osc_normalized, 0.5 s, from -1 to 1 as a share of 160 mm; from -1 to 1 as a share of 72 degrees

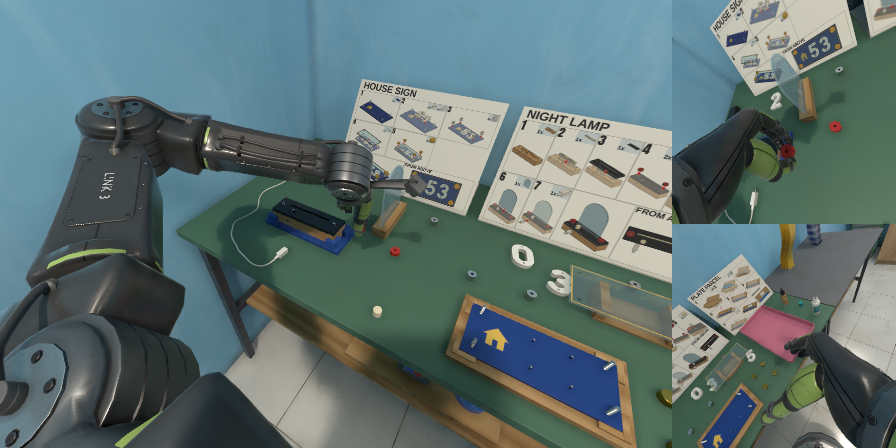R 322 -363 1107, 55 52 -65, 47 -84 -27, 96, tips 15 -12 123, 21 106 124, 4 106 125, -13 107 122, -28 104 102. L 483 307 888, 0 0 -100, -88 -48 0, 17, tips 15 -29 124, 24 -61 125, 6 -61 125, -10 -42 56, -21 -41 51. Base. Head 39 41. Camera 85 52 1305, 59 47 -66, 63 -78 0

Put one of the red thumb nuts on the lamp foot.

[0.002, 0.000, -0.001, 0.000, 0.000, 0.000, -1.00, 0.000, 0.000, 0.000, 0.000, 0.000, 0.000, 0.000, 0.000, 0.000, 0.000, 0.000, 0.000, 0.000, 0.000, 0.000, 0.038, 0.206, 0.005, -0.005, -0.002, 0.290, 0.96, 0.000, 0.000, 0.000, 0.000, 0.000, 0.000, 0.000, 0.000, 0.000, 0.000, 0.000, 0.000, 0.000, 0.000, 0.000, 0.000, 0.000, 0.000, 0.000, 0.000]
